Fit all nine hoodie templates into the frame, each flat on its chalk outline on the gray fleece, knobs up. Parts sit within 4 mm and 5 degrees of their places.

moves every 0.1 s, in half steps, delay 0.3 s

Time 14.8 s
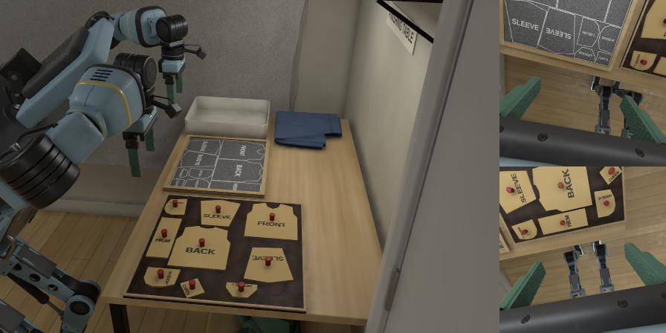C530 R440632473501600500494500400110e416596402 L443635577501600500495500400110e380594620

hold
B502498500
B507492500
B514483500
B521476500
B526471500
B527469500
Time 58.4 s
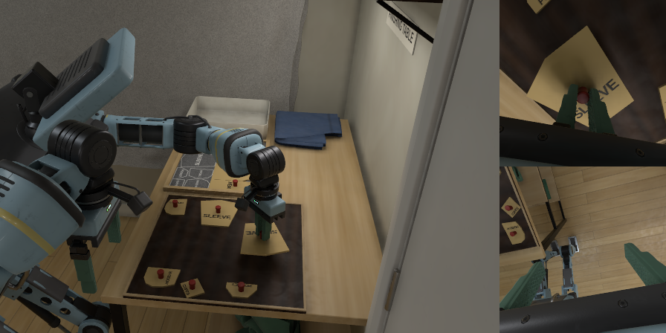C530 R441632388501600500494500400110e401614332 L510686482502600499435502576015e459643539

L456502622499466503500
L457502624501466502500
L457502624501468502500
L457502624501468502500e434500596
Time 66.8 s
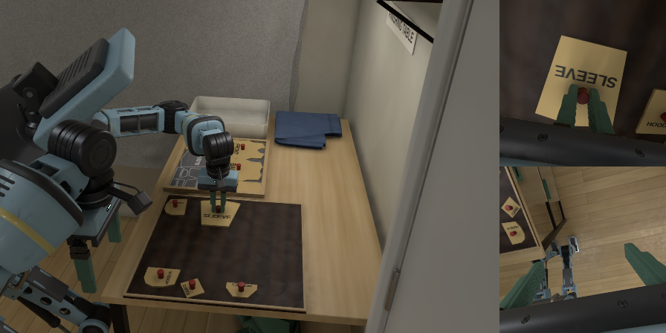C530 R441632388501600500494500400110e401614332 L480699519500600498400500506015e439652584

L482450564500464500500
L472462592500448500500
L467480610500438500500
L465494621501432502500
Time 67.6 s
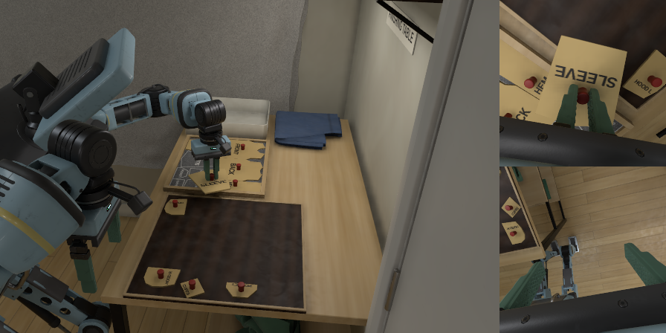C530 R441632388501600500494500400110e401614332 L471686549500600499413500450015e415645604

L465502621501432502500
L467512617500434500500
L469524609500438500500
L474536589501452502500
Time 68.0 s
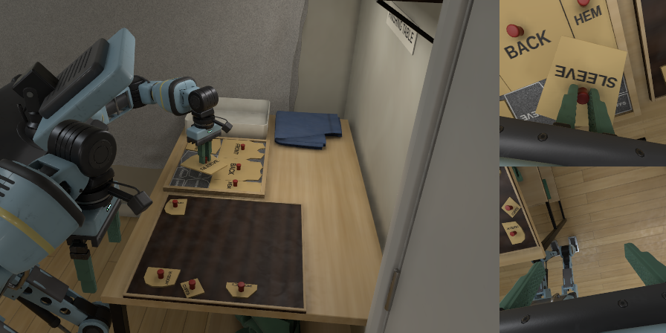C530 R441632388501600500494500400110e401614332 L464686576501600499449500414015e394641612

L483542561503466501500
L491532534502480499500
L496518512
L499506503
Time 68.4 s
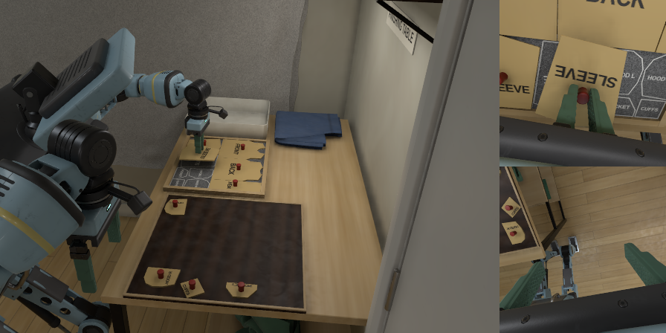C530 R441632388501600500494500400110e401614332 L457691597500600499488500401015e382638614

L500502500
hold
hold
L502506499
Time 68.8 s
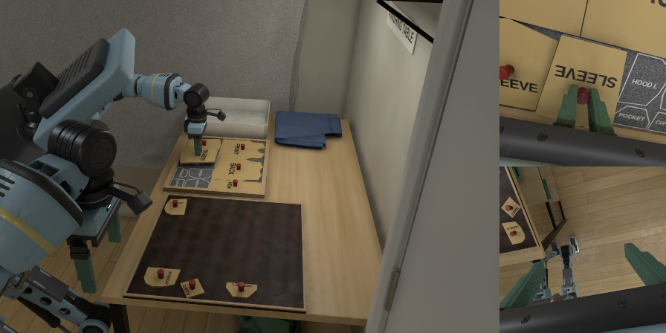C530 R441632388501600500494500400110e401614332 L456695600501600500494500400015e381638614

L503512498
L502516499
L500514500
L499508503
L499504503
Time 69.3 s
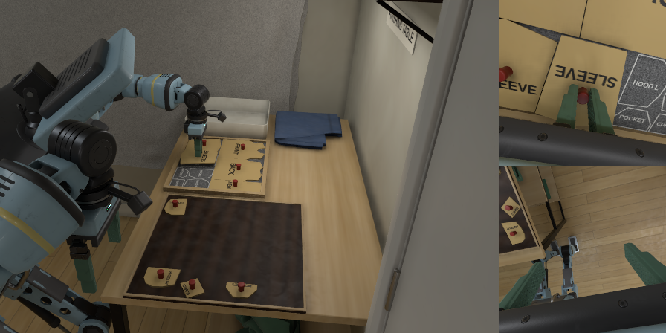C530 R441632388501600500494500400110e401614332 L457697600501600500494500400015e381638614

L499504503
L501504502
L500502500
hold
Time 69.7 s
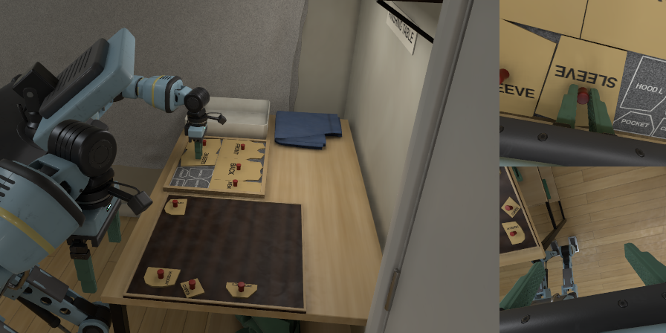C530 R441632388501600500494500400110e401614332 L457699600501600500494500400015e381638614

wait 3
L500502500
hold
hold
L500502500498500501521
hold
L500502500500500500500
hold
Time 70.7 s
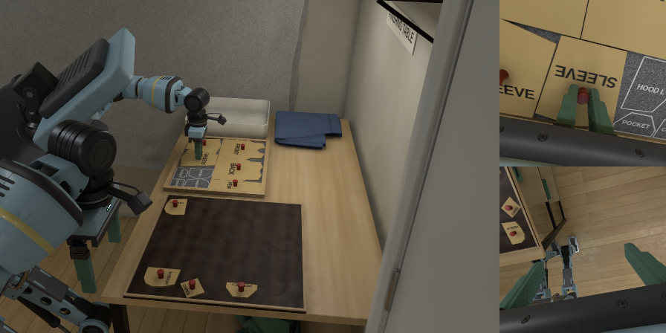C530 R441632388501600500494500400110e401614332 L457699600501600500494500400015e381638614

L500498500
L500492500
L501480497
L499464491500504500500
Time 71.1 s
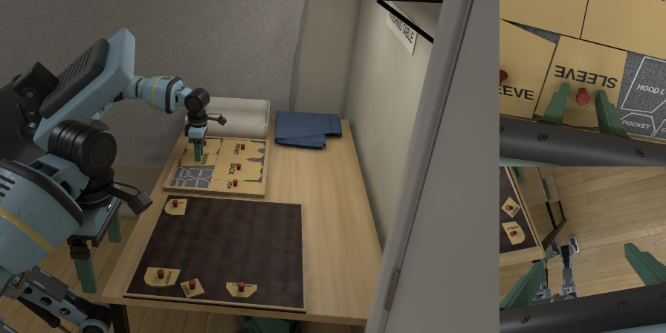C530 R441632388501600500494500400110e401614332 L457699600501600499494499400036e381638614

L496454472500512500500
L492452443500520500500
L487464415500530500500
L485482393500540500500
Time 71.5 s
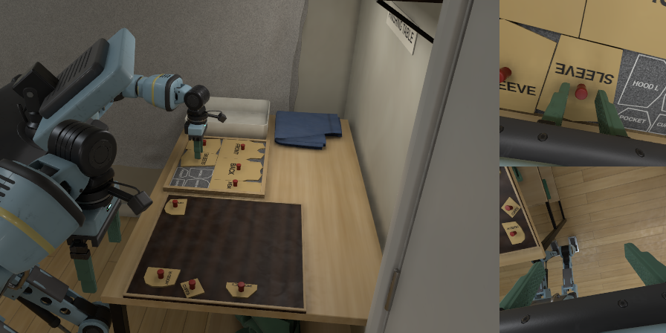C530 R441632388501600500494500400110e401614332 L457694599501600500492500400036e381637614

L483494379500544500500
L482498373500546500500
Re501500502 L482500373499546503500e569516488
L482500373498546501500
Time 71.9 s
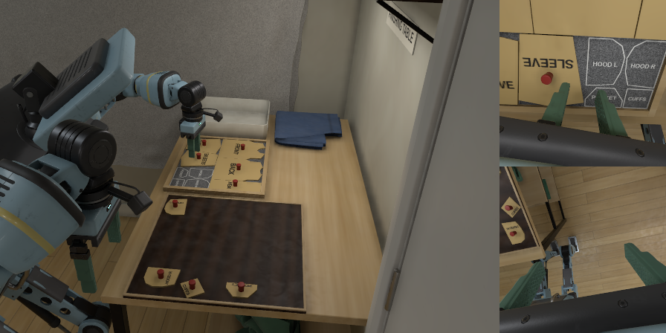C530 R441632388501600500494500400110e401614332 L454687579501600499467500405036e386639613

L482500371500548500500
L482502373500548500500
L485508386498542501500
L487518403498534501500
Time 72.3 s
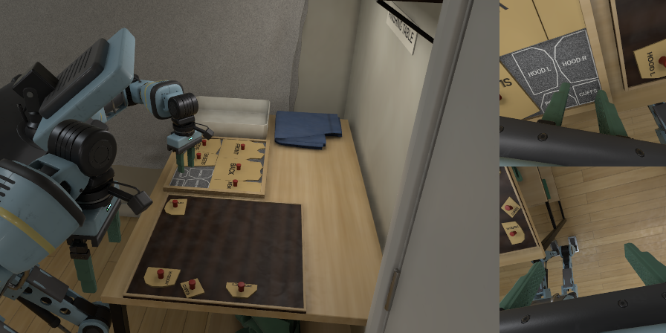C530 R441632388501600500494500400110e401614332 L450687552501600499437500422036e404643609

L489522428498526501500
L494518458500516500500
L498512482
hold
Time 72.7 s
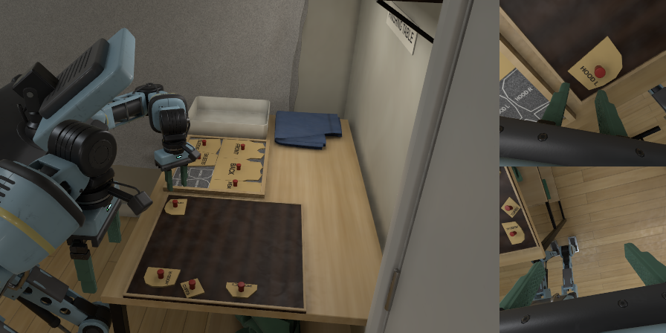C530 R441632388501600500494500400110e401614332 L447690529500600499418499443036e422647599

hold
hold
L500500500
L500502500
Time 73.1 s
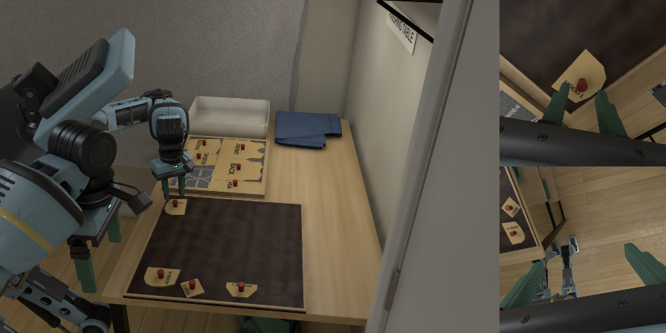C530 R441632388501600500494500400110e401614332 L446692525500600499415499447036e425649598

L502512499
L502522499498500501500
L502528499e495504503
L501530502
L500522500
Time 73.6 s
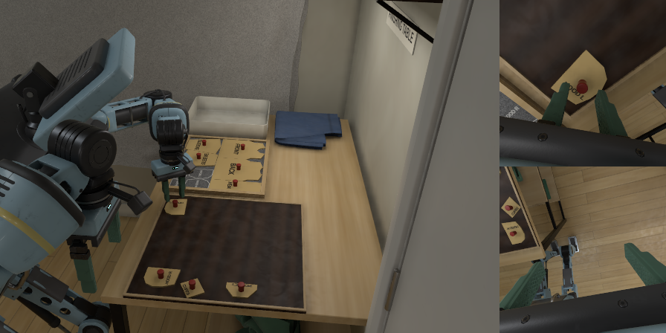C530 R441632388501600500494500400110e401614332 L447694525500600499415499447036e424650598

L500512500500500500464
L500504500
hold
hold
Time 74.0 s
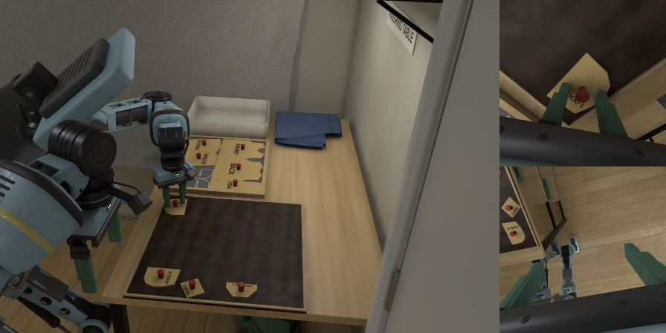C530 R441632388501600500494500400110e401614332 L447699525499600498415499447036e423651598

hold
hold
hold
hold
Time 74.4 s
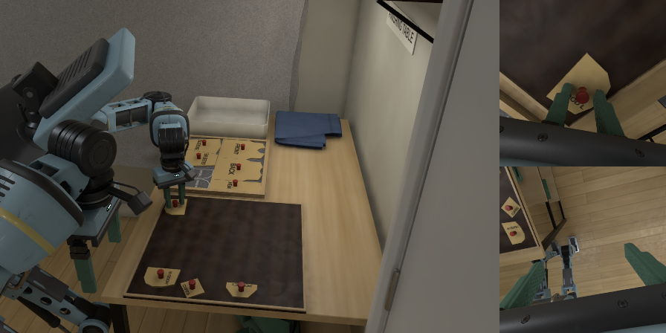C530 R441632388501600500494500400110e401614332 L447699525499600498415499447017e423651598

hold
L500496500
L500490500
L502476503500498500500
L504462509500492500500
L507452529500476500500
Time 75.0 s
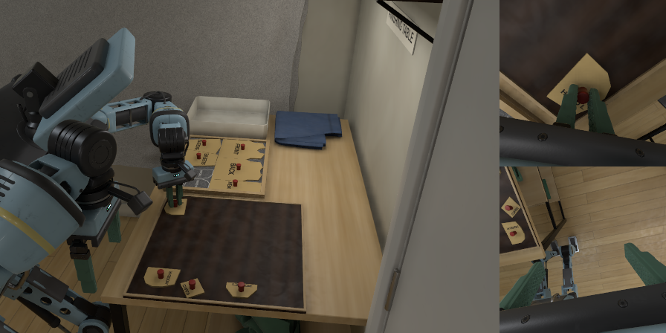C530 R441632388501600500494500400110e401614332 L447699525499600498415499447015e423650598

L512450547500460500500
L517460570500442500500
L523476586501430502500
L526488595501422502500
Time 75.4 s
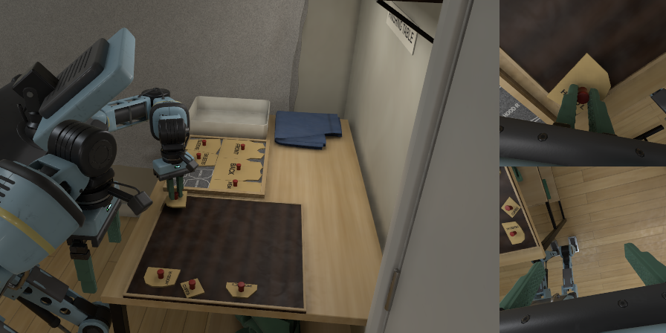C530 R441632388501600500494500400110e401614332 L448690529500600498422499437015e419646601

L526496598502420499500
L526502598502418499500
L526506595502420499500
L524516592500424500500
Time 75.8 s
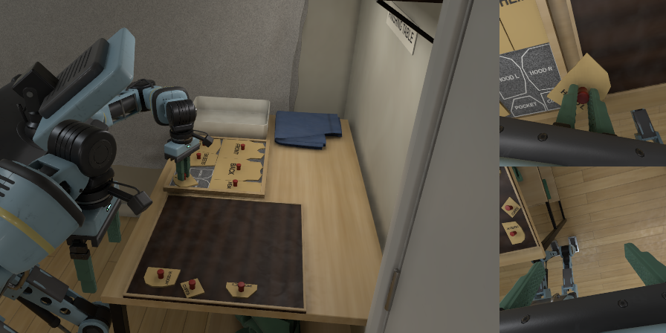C530 R441632388501600500494500400110e401614332 L453685548500600498465498406015e405643609

L522528584500430500500
L518538564502446499500
L511540543502464499500
L505530523500482500500
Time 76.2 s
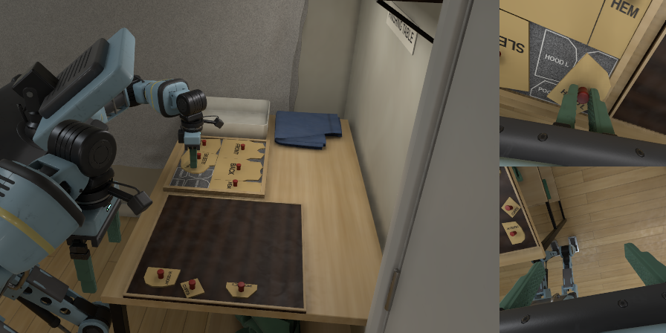C530 R441632388501600500494500400110e401614332 L458688568500600499522499403015e394641612

L503516508500494500500
hold
hold
L500500500500500500500
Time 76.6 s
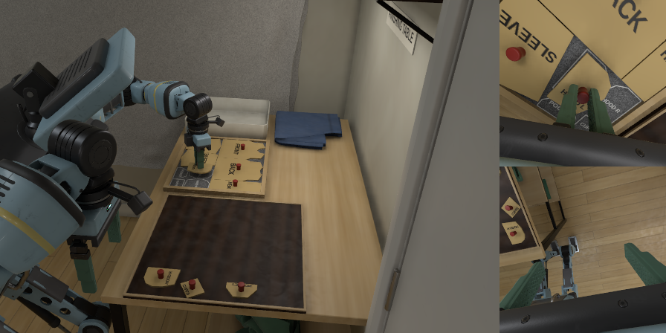C530 R441632388501600500494500400110e401614332 L460695576500600499544499410015e392642612

hold
L500502500
L500506500
L503510501500498500500
L503512501
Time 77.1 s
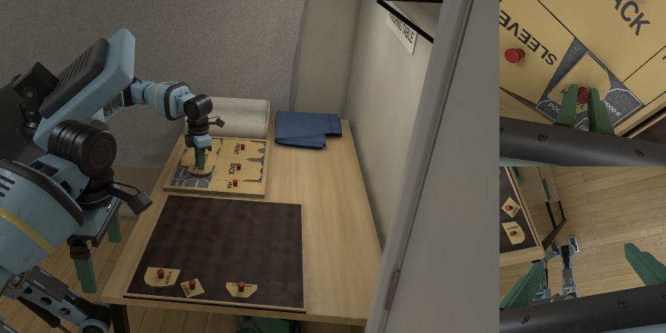C530 R441632388501600500494500400110e401614332 L460695576501600499545499410015e392642612

L500514500
L502510499
hold
L502504499
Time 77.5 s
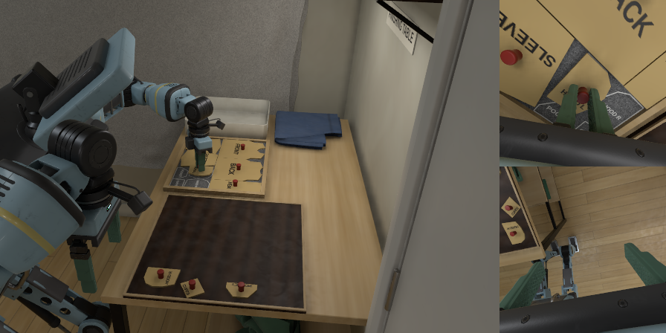C530 R441632388501600500494500400110e401614332 L461698576501600499545499411015e392642612

L500504500
L500504500
hold
hold
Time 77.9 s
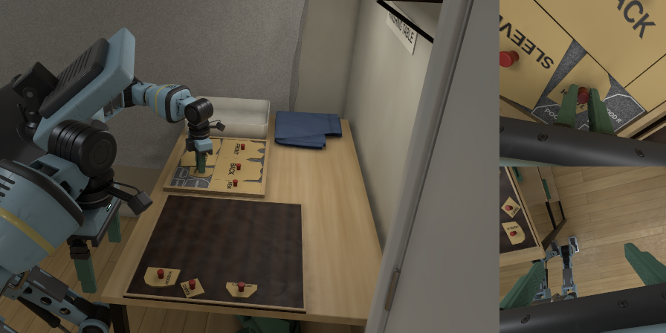C530 R441632388501600500494500400110e401614332 L461699576501600499545499411015e393642612

L500502500500500500520
hold
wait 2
L500498500
L500492500
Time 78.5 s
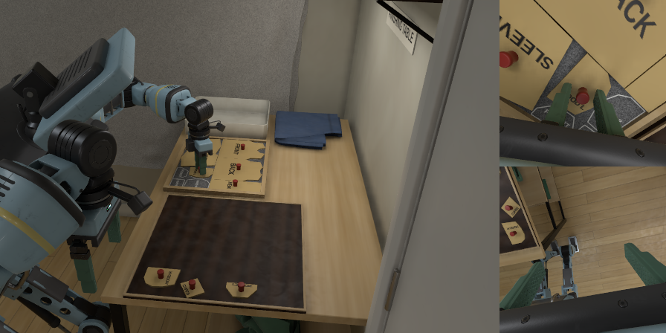C530 R441632388501600500494500400110e401614332 L461699576501600499545499411035e393642612

L501480497
L499466491
L497456473
L494454447
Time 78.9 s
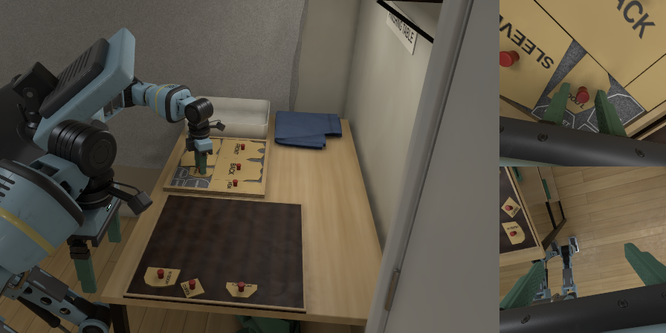C530 R441632388501600500494500400110e401614332 L461697576501600499545499411035e393642612

L492464419501500502500e548498490
L491480396e563502483
L490490382e576510474
L487498377
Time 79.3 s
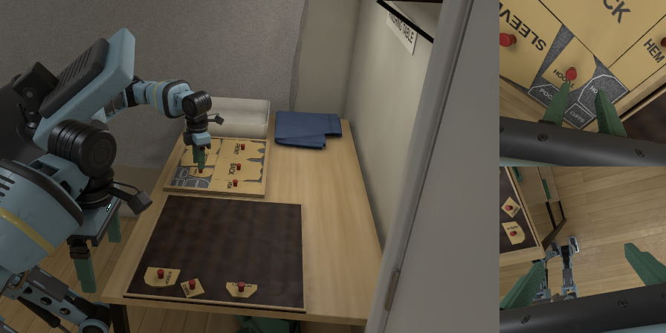C530 R441632388501600500494500400110e401614332 L460689565500600499545499411035e398642611

L488500376
L488502376
L488500376
L488500376e598508416
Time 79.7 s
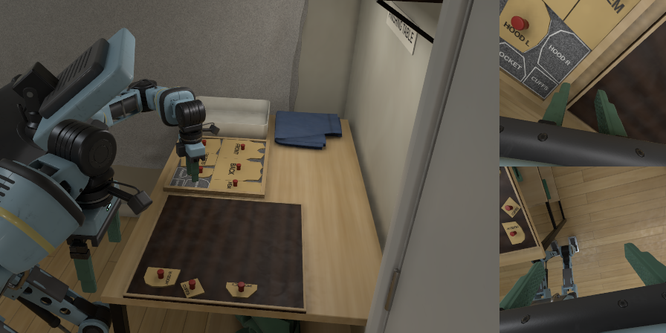C530 R441632388501600500494500400110e401614332 L457687539500600500545500411035e417645603

L488500376499502498500e593502408
L488500376
L488500376e577496392
L488500376e568476388
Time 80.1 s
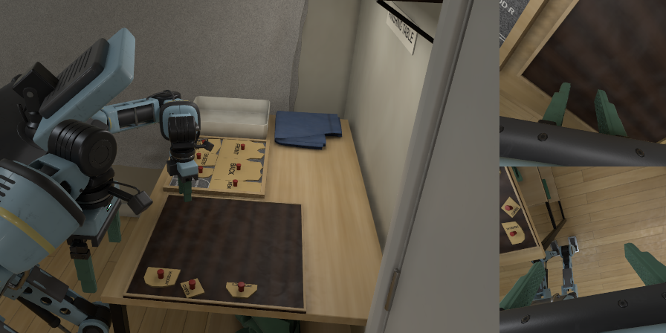C530 R441632388501600500494500400110e401614332 L455687512500600499545500411035e438647586

L488500376e557476383
L488500376e547488378
L488500376e536496376
L487502377e525498381
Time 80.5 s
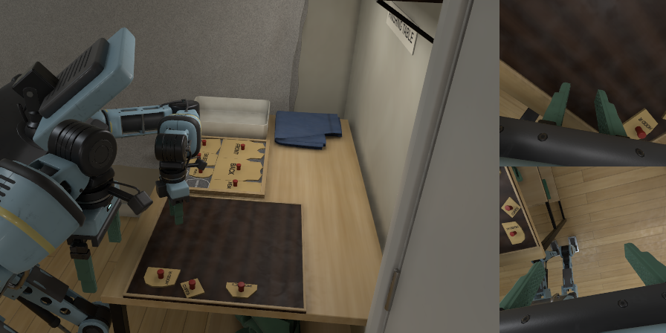C530 R441632388501600500494500400110e401614332 L453687485500600500545500411035e453644561

L489508388e514500393
L492518407
L493522435
L498520463
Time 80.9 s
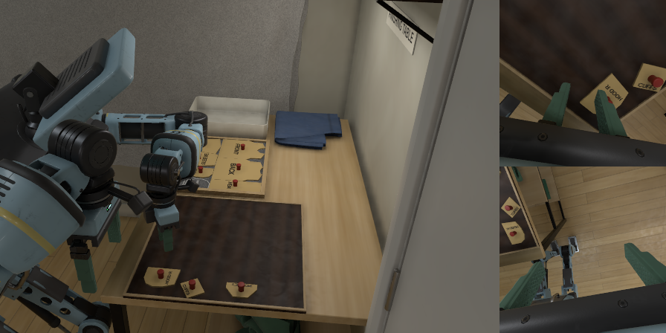C530 R441632388501600500494500400110e401614332 L450688460499600499545500411035e459643535

L500512486498500501500
hold
hold
L500500500
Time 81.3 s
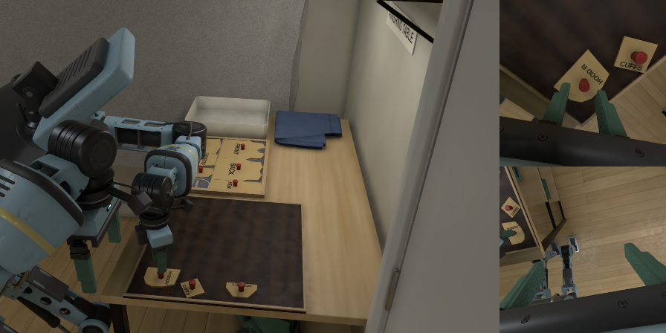C530 R441632388501600500494500400110e401614332 L449692450499600499545500411035e459645526

hold
L500506500
L502516499
L502526499
L502530499
L500526500
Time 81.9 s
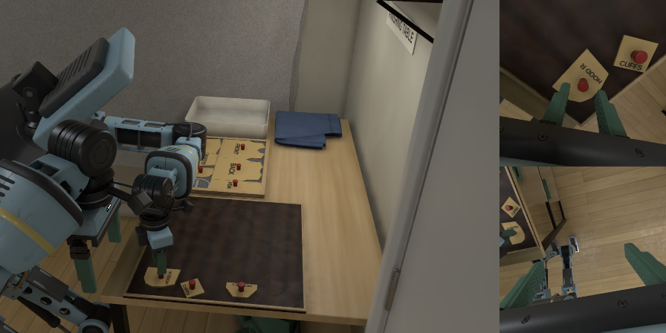C530 R441632388501600500494500400110e401614332 L449693450499600499545499411035e459646526

L500516500
L500508500499500498465
hold
hold
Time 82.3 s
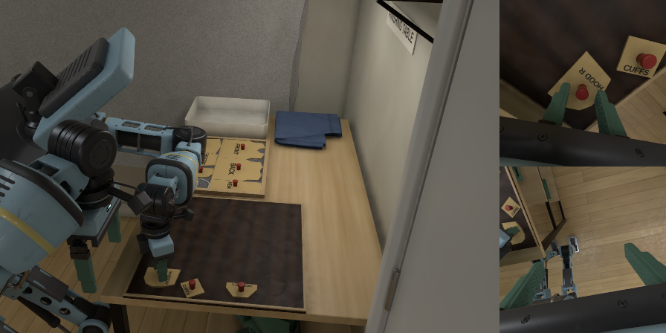C530 R441632388501600500494500400110e401614332 L449699450499600499545500411035e459649526

hold
hold
hold
L500498500
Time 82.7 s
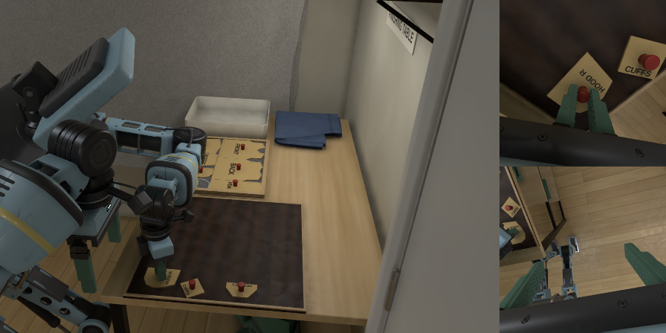C530 R441632388501600500494500400110e401614332 L449699450499600499545499411015e459649526

L500494500
L501482502500502500500
L500466507501506502500
L503454522503518501500
L504448543502534499500
L505454566500552500500e501472564
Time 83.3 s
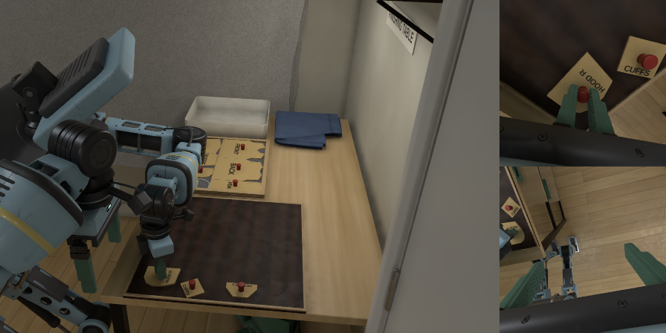C530 R441632388501600500494500400110e401614332 L449697450499600499544499410015e459647527

L507470587501570502500e496480582
L510484599504580502500
L512494602503582501500
L509500602501584502500
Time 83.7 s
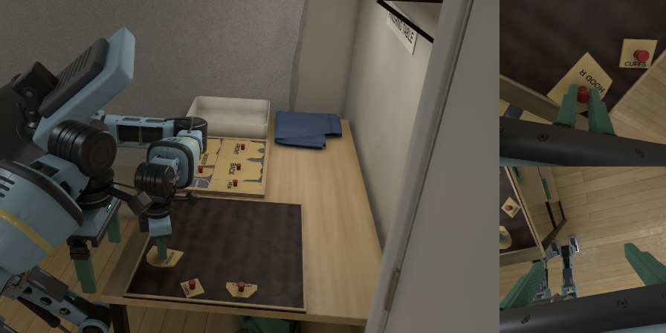C530 R441632388501600500494500400110e401614332 L450687461500600499515499401015e459642539

L509502602501584502500
L510500603503584501500
L509500602503584501500e453500596
L509500602503586501500e446498593
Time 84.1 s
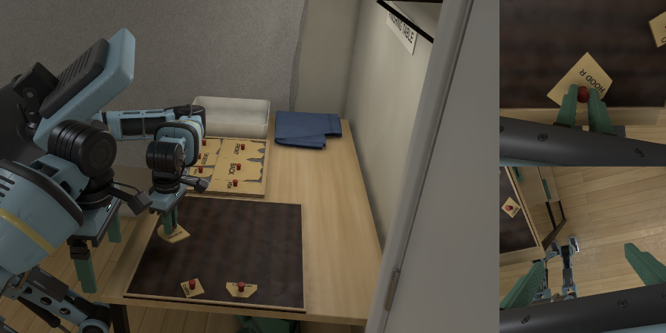C530 R441632388501600500494500400110e401614332 L452685483500600499455499411015e454644561

L509500602501586502500e438500591
L509500602501584502500e432500585
L510500599501582502500
L508502595501582502500
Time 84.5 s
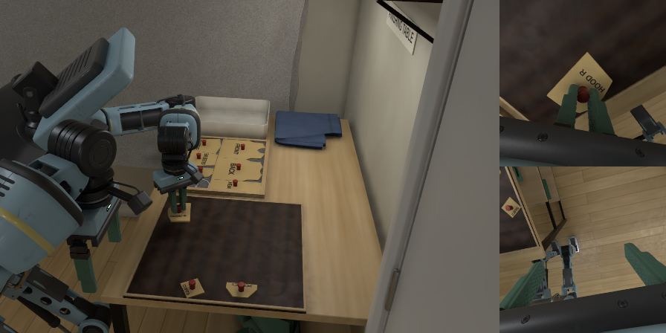C530 R441632388501600500494500400110e401614332 L454686505500600500411500455015e442644582

L508500595501582502500
L510500596500580500500
L509500594500578500500
L508504593500578500500
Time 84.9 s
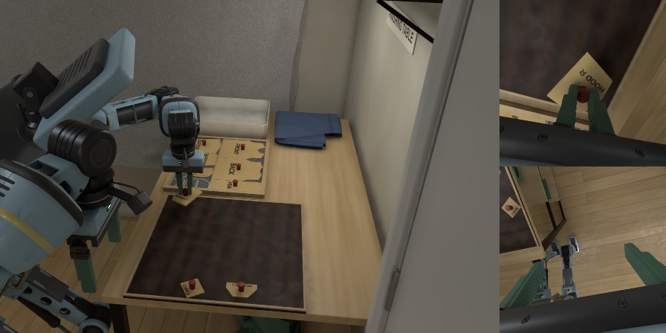C530 R441632388501600500494500400110e401614332 L456686526500600500401500514015e425644597

L509516590500576500500
L508530585500572500500
L506540568500558500500
L504540546500540500500
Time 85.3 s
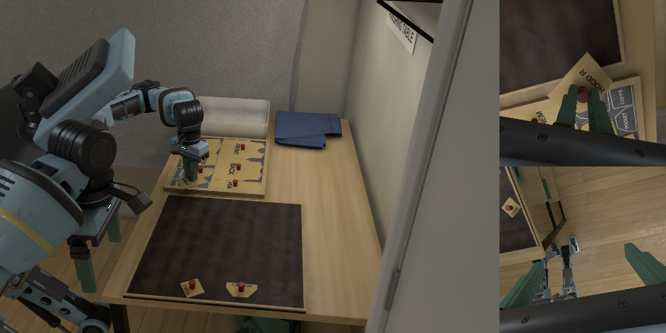C530 R441632388501600500494500400110e401614332 L458686546500600499425501566015e409643607

L503528522500520500500
L502516506500508500500
hold
L500502500
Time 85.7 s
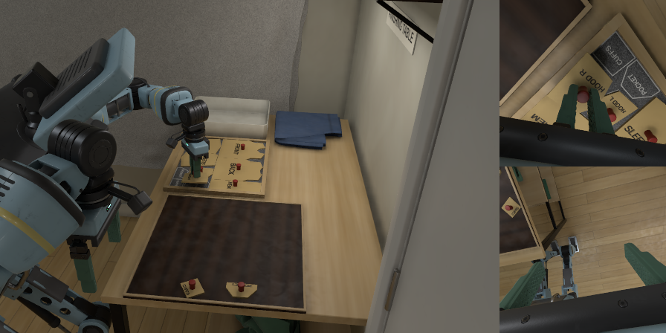C530 R441632388501600500494500400110e401614332 L459694559500600499454501589015e401644610

hold
hold
L501504502502500499500
L501508502
L500512500
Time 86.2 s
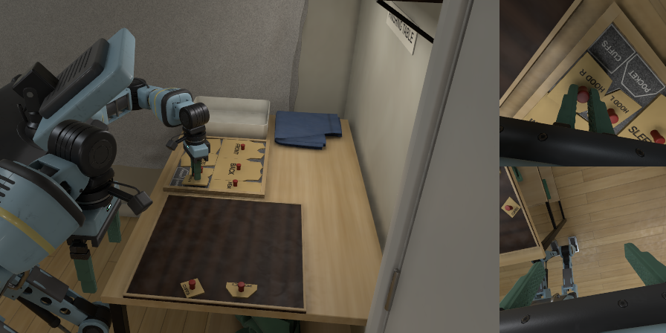C530 R441632388501600500494500400110e401614332 L459695560500600499455501589015e401644610

L502514499
L503510498
L503504498
L502504499
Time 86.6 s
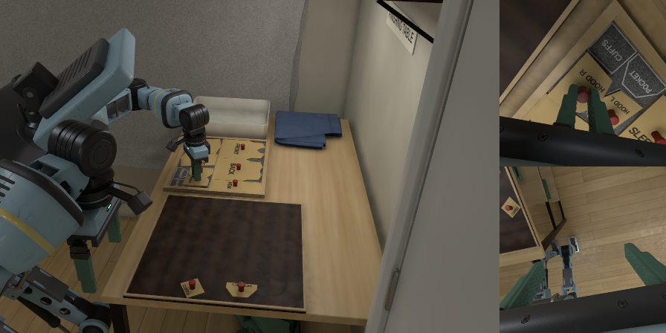C530 R441632388501600500494500400110e401614332 L459697560501600500455500589015e401644610

hold
L500502500
hold
hold
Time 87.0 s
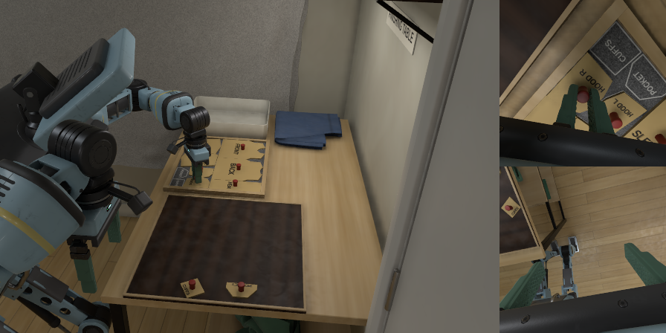C530 R441632388501600500494500400110e401614332 L460699560501600500455501589015e401645610

L500502500500500500520
hold
hold
hold
L500496500
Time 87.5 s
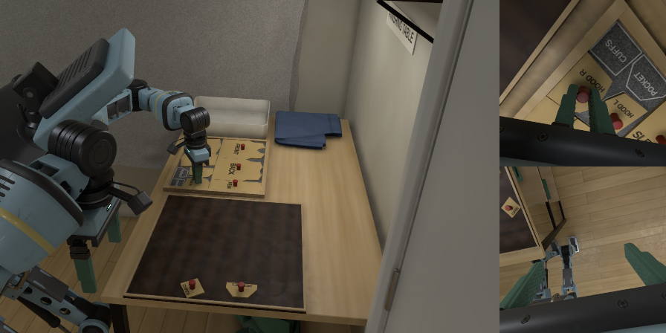C530 R441632388501600500494500400110e401614332 L460699560501600500455501589032e401645610

L500492500
L501482497
L503468493500498500500e509490496
L508456476500496500500e524486494
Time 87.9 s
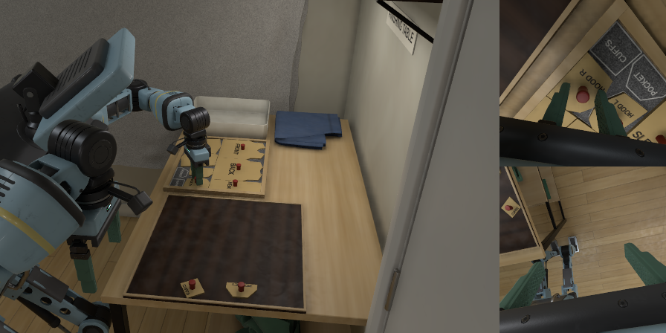C530 R441632388501600500494500400110e401614332 L460698560501600500455501589035e401645610

L516454451500494500500e548494483
L524464424500492500500
L533480402500488500500
L537492389500486500500
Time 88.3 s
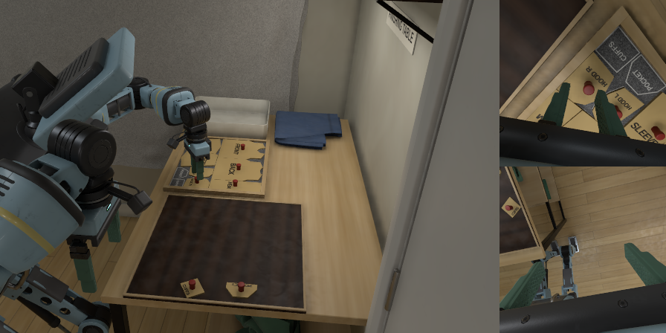C530 R441632388501600500494500400110e401614332 L461690554501600500453501588035e407643608

L539496384500484500500
L539500384500484500500e596504420
L538500382500486500500
L538500382500486500500
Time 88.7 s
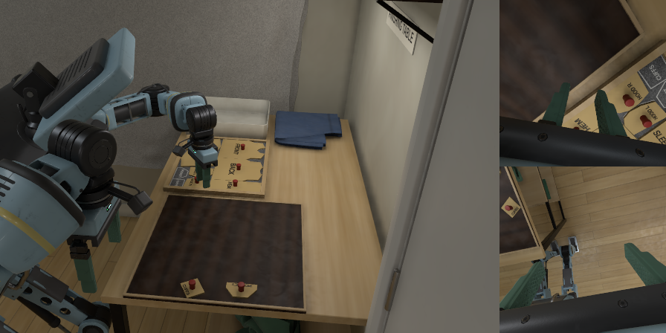C530 R441632388501600500494500400110e401614332 L469687532500600500444501583035e428646595

L538500382500486500500
L539500384499486498500
L539500384499486498500
L539500384499484498500e546490391
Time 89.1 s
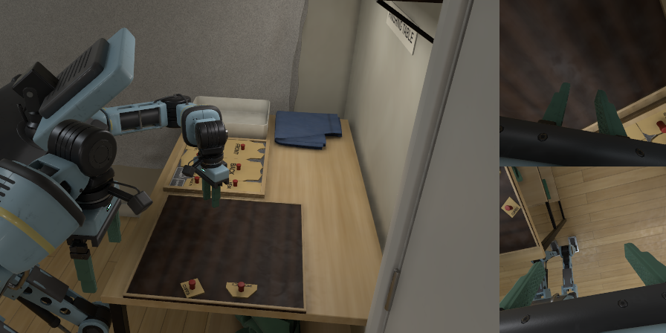C530 R441632388501600500494500400110e401614332 L478687506499600500436500576035e447646575

L538500382499484498500
L538498382499486498500
L538498382499486498500
L539500384499486498500
